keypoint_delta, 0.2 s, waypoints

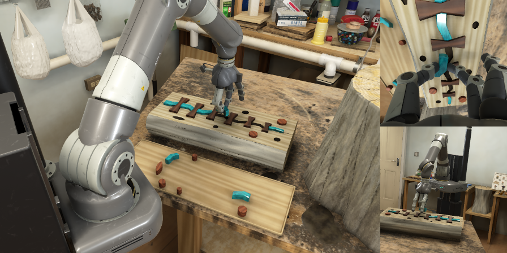R 131 618 1040, 3 100 4, 55 -5 83, 15, tips 0 -22 176, 30 95 176, 0 17 178, -30 95 176. Base. Camera 794, 0 57 82, 100 0 0

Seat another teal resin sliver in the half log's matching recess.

R501505519510499512486501492t500509496i500501499m500485494r500500500 B500500499
